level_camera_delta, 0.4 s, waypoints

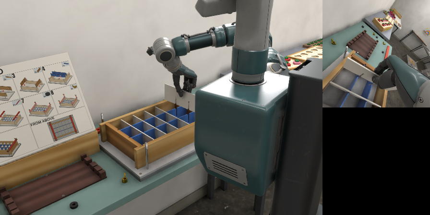R 69 513 1195, -1 100 -1, 78 2 63, 0, tips 14 40 124, 19 53 124, 4 55 125, -10 40 66, -21 39 59. Base. Camera 660, -1 43 90, 100 3 0

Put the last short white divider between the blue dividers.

R499507500503503498500t502514495i500489495m500497499r500500500l500500500 B500500500
